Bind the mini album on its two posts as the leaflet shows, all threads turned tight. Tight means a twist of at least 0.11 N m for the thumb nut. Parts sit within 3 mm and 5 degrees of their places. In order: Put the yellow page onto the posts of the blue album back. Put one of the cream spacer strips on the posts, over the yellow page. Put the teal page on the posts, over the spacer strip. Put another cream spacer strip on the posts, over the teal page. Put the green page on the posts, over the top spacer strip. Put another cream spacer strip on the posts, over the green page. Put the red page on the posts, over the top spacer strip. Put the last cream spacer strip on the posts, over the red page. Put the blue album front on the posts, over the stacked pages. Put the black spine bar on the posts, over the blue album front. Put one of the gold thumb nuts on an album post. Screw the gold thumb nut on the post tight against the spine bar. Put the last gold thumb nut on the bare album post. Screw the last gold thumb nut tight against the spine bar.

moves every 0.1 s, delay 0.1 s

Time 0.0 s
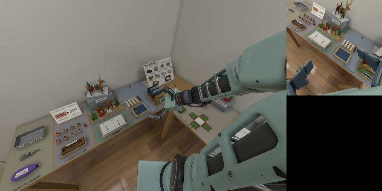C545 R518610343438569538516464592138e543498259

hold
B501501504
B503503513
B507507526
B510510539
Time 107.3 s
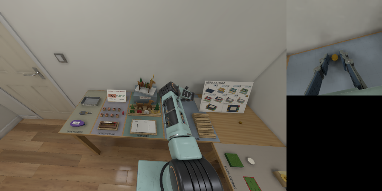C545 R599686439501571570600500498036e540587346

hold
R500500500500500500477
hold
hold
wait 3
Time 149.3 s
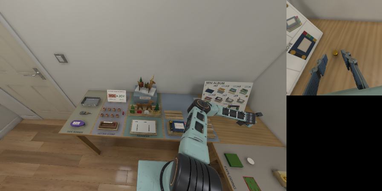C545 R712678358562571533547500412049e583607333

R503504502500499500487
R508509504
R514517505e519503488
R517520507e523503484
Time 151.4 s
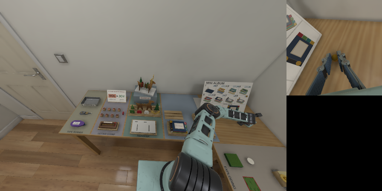C545 R719682361562570534548500412021e592607328

R477458490e473476521
R467462490e465477522
R459472490499501501500e460481521
R451485493499502500500e452486521
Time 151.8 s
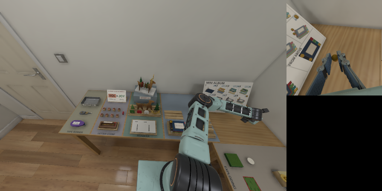C545 R709664357562570534548501412021e580596337

R448494495499502500500e449493518
R446501496499502501500e448497514
R446501496499502501500e450497510
R446502496500502501500e449496507
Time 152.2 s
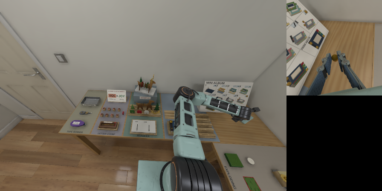C545 R687660354563570532546500411021e558593344

R446501496500502501500e447495504
R446502496499502501500e447497500
R446503496499502500500e444495497
R446502496499502500500e446493493
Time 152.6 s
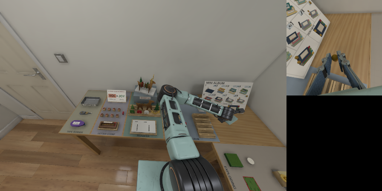C545 R666660352564570531543500410021e535592346

R446502495500502501500e445492490
R446501495500502501500e446490485
R446502495499502501500e446490482
R446502496499502500500
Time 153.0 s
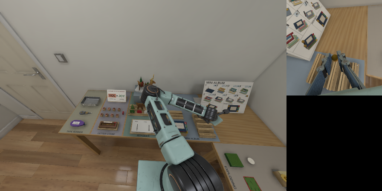C545 R640660349565570529540500409021e511588341

R446503495500502500500
R445503494500502501500e451479469
R447503494499502501500e455477466
R447504494499502500500
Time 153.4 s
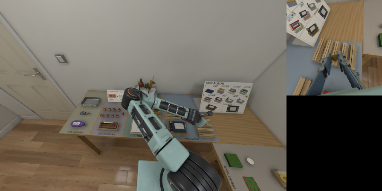C545 R617662346566570527538500407021e488583329

R447503494500502500500
R446503493500502501500
R447503493500502501500
R447504494499502501500
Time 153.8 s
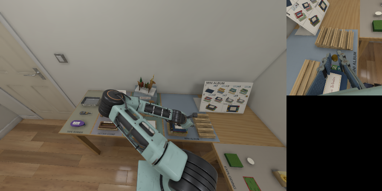C545 R593663342566570525535500406021e472570311

R449504494499502500500
R454503495
R460502495500501501500
R472502497
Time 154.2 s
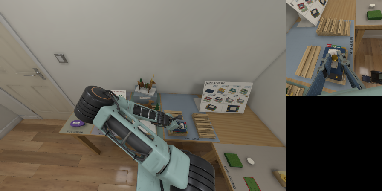C545 R573664339567570523533500406021e468553296

R484502499500501501500
R493501500
R498500500
hold
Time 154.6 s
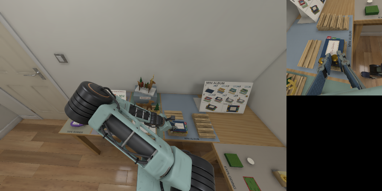C545 R563665338567571523532500405021e469547292

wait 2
R499501499
R496503499
R495503499
R495503499
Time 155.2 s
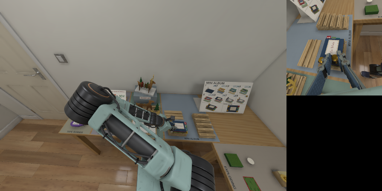C545 R562665337567571523532500405021e469547292

R496503499
R497502499
R498503499
R499504500
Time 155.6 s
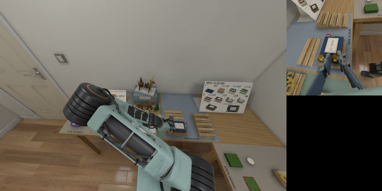C545 R560667337567571523532500405021e469548291

R500505500
R500505500
R500504500
hold
